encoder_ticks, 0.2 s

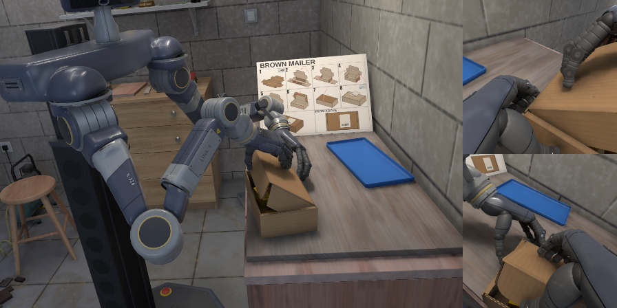R joints 29 55 -67 115 50 -81 45, 415 29 950, -13 32 -94, 88 48 4, 74, tips 15 2 124, 21 91 125, 4 91 125, -12 91 121, -27 93 108. L joints 69 39 -78 106 75 -63 14, 451 94 887, -17 -65 -74, -95 32 -6, 78, tips 15 -1 124, 21 -95 126, 4 -93 125, -13 -94 121, -27 -92 108. Torso joints 525. Base. Camera 616 -857 1390, -29 87 -41, 96 28 -9
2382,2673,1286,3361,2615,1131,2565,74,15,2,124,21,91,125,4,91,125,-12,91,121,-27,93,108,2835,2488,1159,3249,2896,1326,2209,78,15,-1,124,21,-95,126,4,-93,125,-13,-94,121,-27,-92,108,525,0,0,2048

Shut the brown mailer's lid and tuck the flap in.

2356,2694,1305,3317,2644,1122,2561,59,15,8,124,21,91,125,4,91,125,-13,91,122,-27,93,108,2835,2488,1158,3249,2897,1325,2208,76,15,0,124,21,-91,126,4,-92,125,-12,-93,121,-27,-95,107,525,0,0,2048
